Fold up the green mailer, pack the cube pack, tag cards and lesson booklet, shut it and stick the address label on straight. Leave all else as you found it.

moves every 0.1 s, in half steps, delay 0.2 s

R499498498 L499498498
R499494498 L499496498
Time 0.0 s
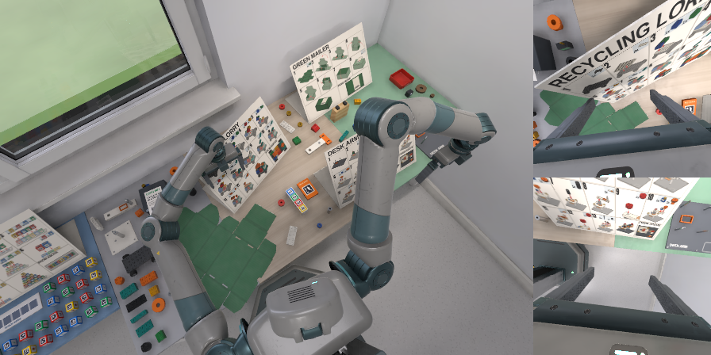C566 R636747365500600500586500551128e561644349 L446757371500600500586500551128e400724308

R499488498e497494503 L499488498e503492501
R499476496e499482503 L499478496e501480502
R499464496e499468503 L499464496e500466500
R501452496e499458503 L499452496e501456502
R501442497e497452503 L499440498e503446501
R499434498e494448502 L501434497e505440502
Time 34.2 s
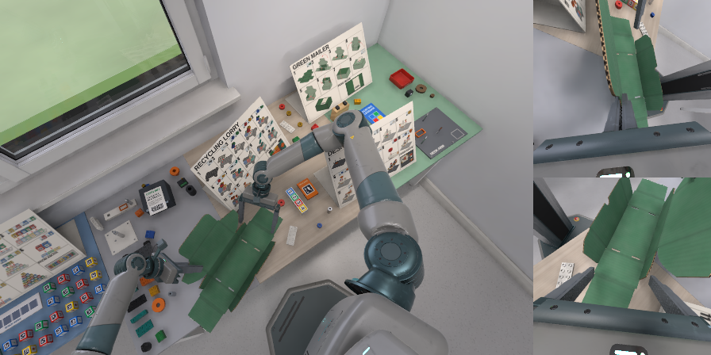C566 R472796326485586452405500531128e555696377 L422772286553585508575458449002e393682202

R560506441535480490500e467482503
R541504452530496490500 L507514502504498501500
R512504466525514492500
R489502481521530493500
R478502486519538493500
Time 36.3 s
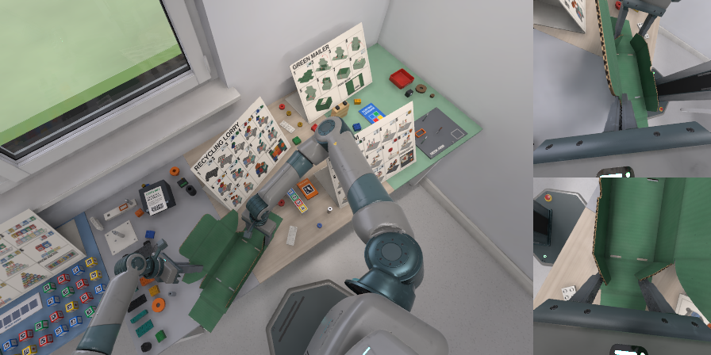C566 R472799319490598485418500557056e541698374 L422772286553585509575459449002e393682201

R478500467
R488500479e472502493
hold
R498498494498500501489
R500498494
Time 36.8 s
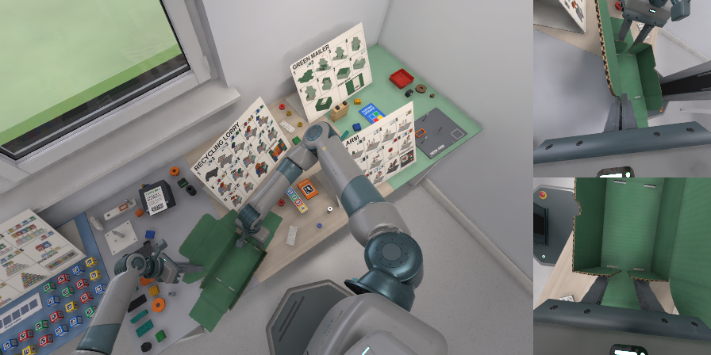C566 R468799315492599490418500557056e533700372 L422772286553584509575458449002e393682202

hold
hold
R498498494500500500478
R491498486
R483500474500498500507
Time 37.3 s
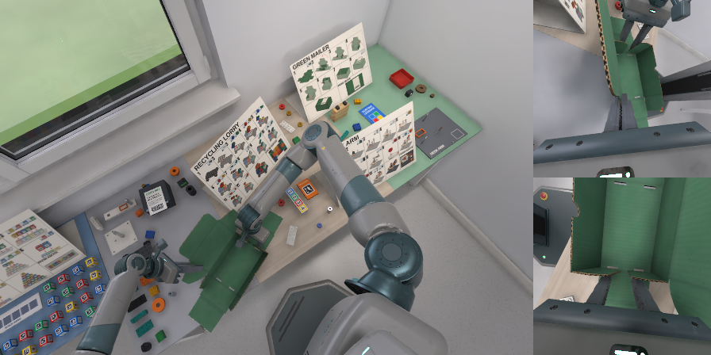C566 R468799315492599489418500558023e533699372 L422772286553585509575458449002e393682201

R478500465
R476500462500500500523
R477498464
R480498467500500500522
R486498471
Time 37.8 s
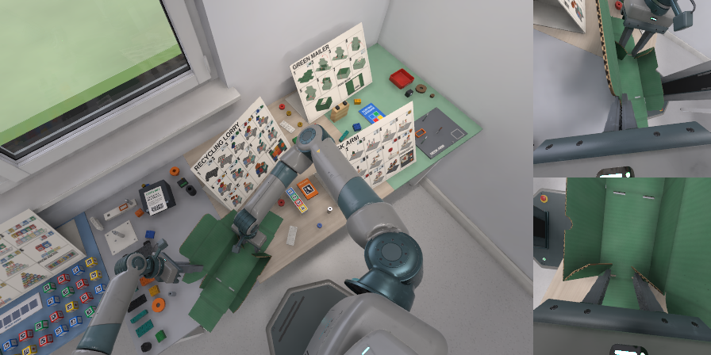C566 R463799309492599489418500557067e527701370 L422772286553585508575459449002e393682202

R490500478499500503507
R495500485
R496500489
R498498494500500500500
R499498496500500500490
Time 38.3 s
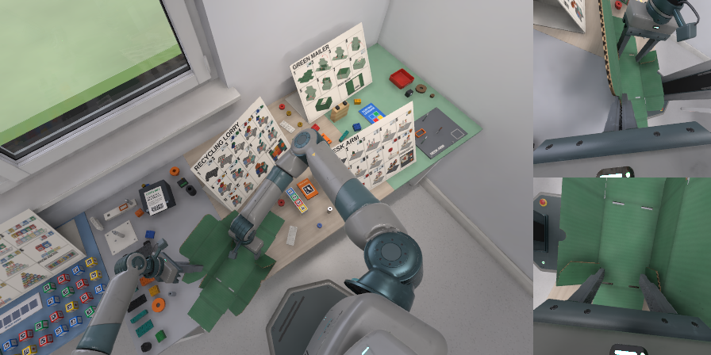C566 R462800306492599489418499557081e525703368 L422772286552585508575459448002e393682202

R503498503499500498490
R509498514500500500490
R519498530500500500490
R530498543500500500490
R537500551500500500490
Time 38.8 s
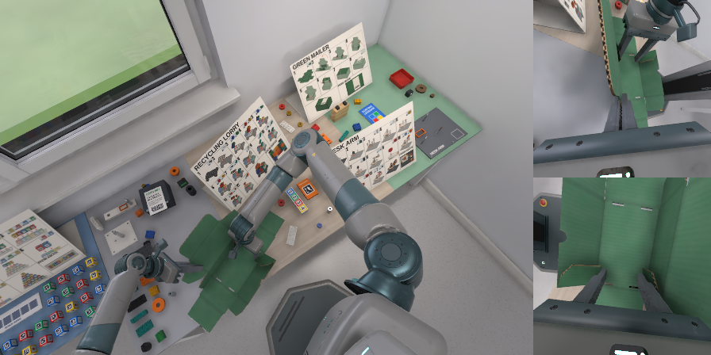C566 R462799307492599489418499557071e526702369 L422772286552585509575459449002e393682202

R539494552498500501491
R542460541494500502500
R543420525491500503511e569442535
R540386505485500505500
R533376484481500507540
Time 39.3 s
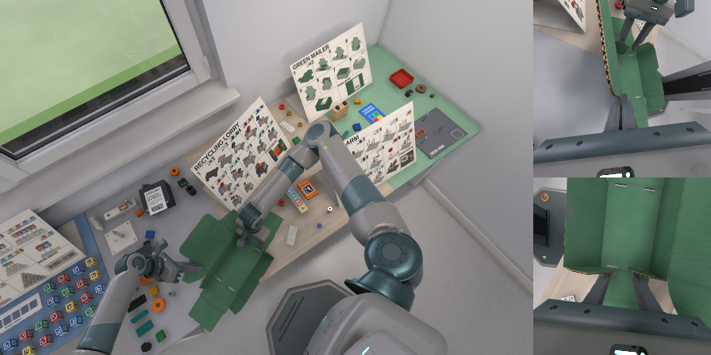C566 R471793316490599486418500557063e538697374 L422772286553585509575459449002e393682202

R513402464482500504539
R494436451
R484470459
R486488473
hold
